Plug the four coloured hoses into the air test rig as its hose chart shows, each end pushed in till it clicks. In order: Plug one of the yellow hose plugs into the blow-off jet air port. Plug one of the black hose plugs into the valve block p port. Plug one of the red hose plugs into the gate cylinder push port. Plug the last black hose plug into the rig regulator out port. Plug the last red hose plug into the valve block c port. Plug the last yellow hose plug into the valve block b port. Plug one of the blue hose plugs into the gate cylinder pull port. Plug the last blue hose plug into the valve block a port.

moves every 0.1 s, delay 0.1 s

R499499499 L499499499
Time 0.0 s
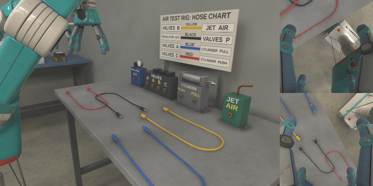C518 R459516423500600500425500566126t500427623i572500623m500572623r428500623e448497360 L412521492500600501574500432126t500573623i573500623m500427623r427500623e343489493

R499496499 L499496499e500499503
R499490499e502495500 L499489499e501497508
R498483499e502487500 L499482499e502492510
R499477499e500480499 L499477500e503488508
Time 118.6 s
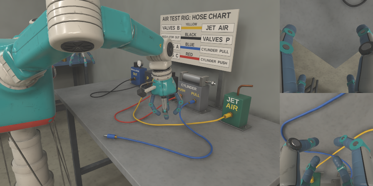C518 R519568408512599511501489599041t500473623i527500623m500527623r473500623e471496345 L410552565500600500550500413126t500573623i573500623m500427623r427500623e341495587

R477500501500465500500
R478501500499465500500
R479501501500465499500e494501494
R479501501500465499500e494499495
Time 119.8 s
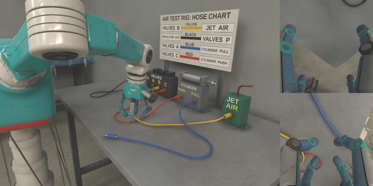C518 R491571409488599512401488501041t500473623i527500623m500527623r473500623e466498340 L410552565500600500549500413126t500573623i573500623m500427623r427500623e341495587

R476506501500465500500
R475509502500466500500e505497506
R474511502500469499500
R476511501500480499500
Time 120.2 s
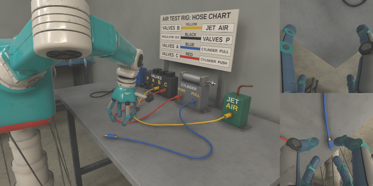C518 R481575409484599505412488453041t500473623i527500623m500527623r473500623e468498341 L410552565500600500550500413126t500573623i573500623m500427623r427500623e341495587

R481511500500491500500
R489506500500497501500
hold
hold
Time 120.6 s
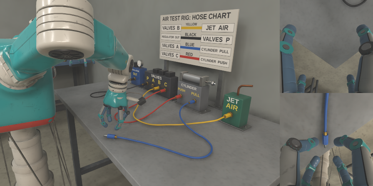C518 R475578410483598504417487446041t500473623i527500623m500527623r473500623e469498342 L410552565500600500550500413126t500573623i573500623m500427623r427500623e341495587

hold
hold
R500499500
hold
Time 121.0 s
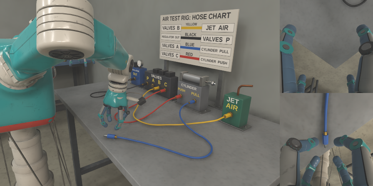C518 R476578410483598504417487446041t500473623i527500623m500527623r473500623e469498342 L410552565500600500549500413126t500573623i573500623m500427623r427500623e341495587

R501500500
hold
R500499500
hold
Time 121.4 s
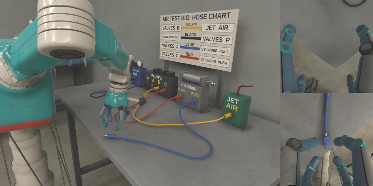C518 R476578410482598504417487446041t500473623i527500623m500527623r473500623e469498342 L410552565500600500549500413126t500573623i573500623m500427623r427500623e341495587

hold
R495508501500500499500
R491518502
R492523502500499499500
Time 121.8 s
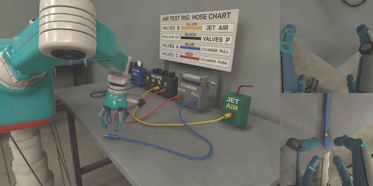C518 R474582410483599504417488446041t500473623i527500623m500527623r473500623e470499343 L410552565500600500550500413126t500573623i573500623m500427623r427500623e341495587

R495524502
R497520501
R499514500t500504500i496500500m500496500r504500500
R501508499t500505500i495500500m500495500r505500500
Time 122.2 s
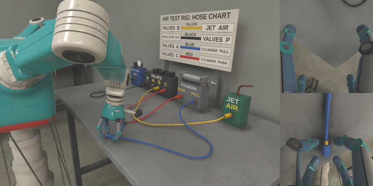C518 R473591411484599504417489445039t500474623i526500622m500526623r473500623e474500347 L410552565500600500550500413126t500573623i573500623m500427623r427500623e341495587

R502505498
R502504497t500504500i497500501m500495500r505500500
R503504497t500504501i497500501m500495500r505500500
R503504497t500503501i497500501m500495500r505500500
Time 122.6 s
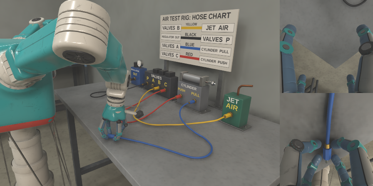C518 R474591411485599504417489445027t500480622i519500622m500521623r479500623e474501347 L410552565500600500550500413126t500573623i573500623m500427623r427500623e341495587

R502503497t500502501i498500501m500495500r505500500
R501503497499500501500t500503501i498500501m500495500r505500500
Rt500503501i497500501m500500499r500500499
Rt500503501i503500501m500501499r500500499
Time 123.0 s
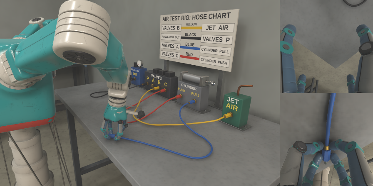C518 R475591411485599504417489445021t500484623i516500622m500518624r481500624e475501347 L410552565500600500550500413126t500573623i573500623m500427623r427500623e341495587

Rt500505497i491500496m500486494r514500494
Rt500518488i473500481m500467479r533500479
Rt500528476i461500462m500456459r543500460
R499500497t500530474i460500459m500456455r544500455
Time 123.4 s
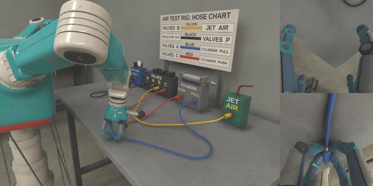C518 R475592411484599504417489445014t500488621i512500620m500516622r484500622e475501347 L410552565500600500550500413126t500573623i573500623m500427623r427500623e341495587

R498490498t500529475
R498477498t500528476i462500461m500457456r543500456
R499463500t500526479i464500465m500458460r542500460
R499457500t500522485i469500474m500463470r537500470
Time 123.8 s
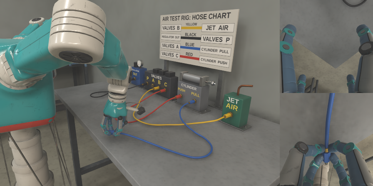C518 R475583410484599503417489446013t500489620i512500620m500515622r485500622e471499344 L410552565500600500550500413126t500573623i573500623m500427623r427500623e341495587

R499459500t500521485i469500475
R499465499t500524481i466500469m500460464r540500464
R499472500t500524482i466500470m500461465r539500465
R500480500t500520486i471500477m500465473r535500473
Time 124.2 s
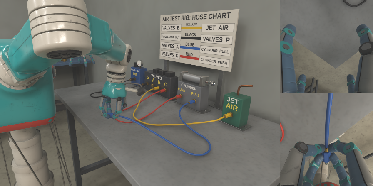C518 R475568410484599503417488445014t500488620i512500620m500515622r485500622e466497340 L410552565500600500550500413126t500573623i573500623m500427623r427500623e341495587

R500489500
hold
hold
hold
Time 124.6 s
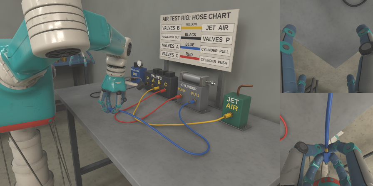C518 R475566410484599503417488445014t500488620i512500620m500515622r485500622e466497340 L410552565500600500550500413126t500573623i573500623m500427623r427500623e341495587

hold
hold
R499499499
hold
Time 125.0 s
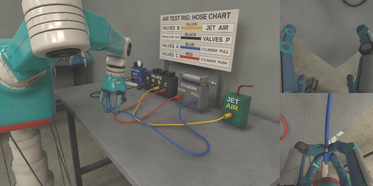C518 R475566410484599503417488445014t500488620i512500620m500515622r485500622e466497340 L410552565500600500550500413126t500573623i573500623m500427623r427500623e341495587

hold
hold
B500500504
B500500514
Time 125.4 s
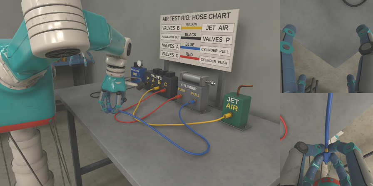C518 R475566410484599503417488445014t500488620i512500620m500515622r485500622e466497340 L410552565500600500550500413126t500573623i573500623m500427623r427500623e341495587

B499500530
R499498500 B499501545
L498499500 B499502556
B498503566
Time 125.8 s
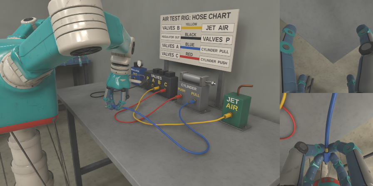C518 R479566421484599501424488436014t500488620i512500620m500515622r485500622e478497350 L397552567500600500559500420126t500573623i573500623m500427623r427500623e325495582

R500499501 L499499500 B498504572
L498498499 B499507571
B499509566
B499510558
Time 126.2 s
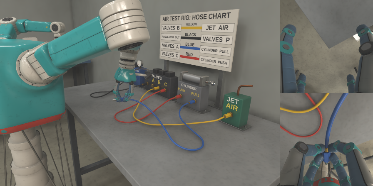C518 R483566442484599498438488422014t500488620i512500620m500515622r485500622e496497372 L373552569500600500574500433126t500573623i573500623m500427623r427500623e300495568

B499512546
B499514531
R500499499 L501499500 B500515517
hold
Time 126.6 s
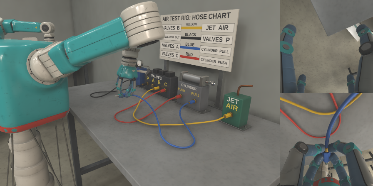C518 R483566451484599496445488417014t500488620i512500620m500515622r485500622e503497382 L363552567500600500580500440126t500573623i573500623m500427623r427500623e290495560

R499498497 L501498499
hold
hold
R500499500
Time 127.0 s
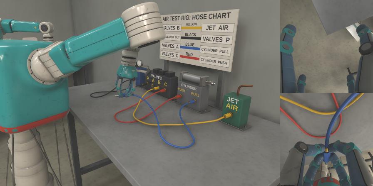C518 R483566451484599496446488417014t500488620i512500620m500515622r485500622e503497382 L362552567500600500580500440126t500573623i573500623m500427623r427500623e290495559

hold
L499499499
hold
hold
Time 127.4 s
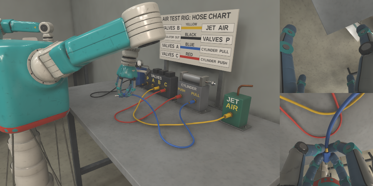C518 R483566451484599496446488417014t500488620i512500620m500515622r485500622e503497382 L362552566500600500580500440126t500573623i573500623m500427623r427500623e289495559

B500500500
hold
hold
R500499499 L501499500
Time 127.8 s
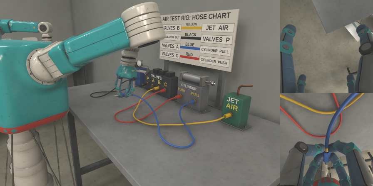C518 R483566450484599496446488416014t500488620i512500620m500515622r485500622e503497382 L361552566500600500581500441126t500573623i573500623m500427623r427500623e289495558

hold
hold
R501499510500503500500 L500498499
R504501525500507500500
